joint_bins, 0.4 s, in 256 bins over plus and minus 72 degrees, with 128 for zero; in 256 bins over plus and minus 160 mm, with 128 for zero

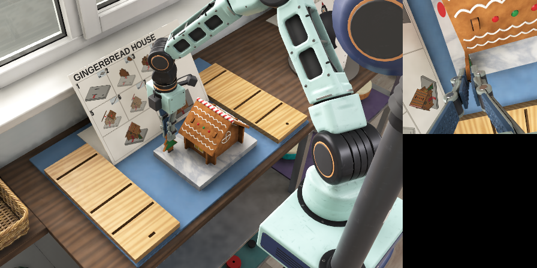R joints 26 50 40 99 -43 47 -55, 543 17 109, 0 -1 -100, -100 1 0, 6. Torso joints 427. Base. Camera -178 627 1052, 49 -51 -71, -72 -70 0

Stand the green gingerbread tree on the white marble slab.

127 130 126 128 126 126 129 0 128 128 128 128
